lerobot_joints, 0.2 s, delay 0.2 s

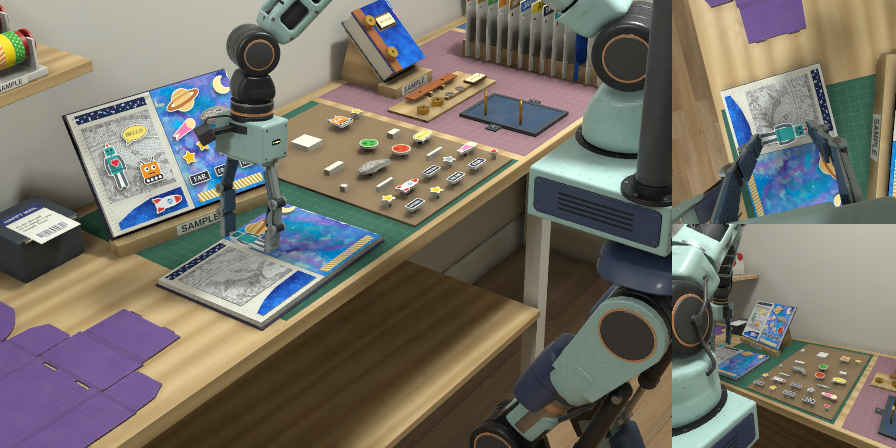R joints -17 49 35 90 -26 44 -33, 442 402 75, -2 16 -99, 100 4 -2, 77. Torso joints 355. Base. Camera -633 1444 917, 57 -66 -49, -77 -63 -4
{"j1.pos": -16.6, "j2.pos": 49.0, "j3.pos": 35.4, "j4.pos": 90.1, "j5.pos": -26.2, "j6.pos": 44.3, "j7.pos": -33.1, "grip.pos": 56, "t1.pos": 354.7, "forward.pos": 0.0, "left.pos": 0.0, "turn_left.pos": 0.0}

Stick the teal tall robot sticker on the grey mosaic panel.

{"j1.pos": -24.5, "j2.pos": 54.6, "j3.pos": 33.6, "j4.pos": 81.2, "j5.pos": -27.1, "j6.pos": 46.0, "j7.pos": -29.8, "grip.pos": 52, "t1.pos": 354.7, "forward.pos": -0.1, "left.pos": 0.0, "turn_left.pos": 0.0}
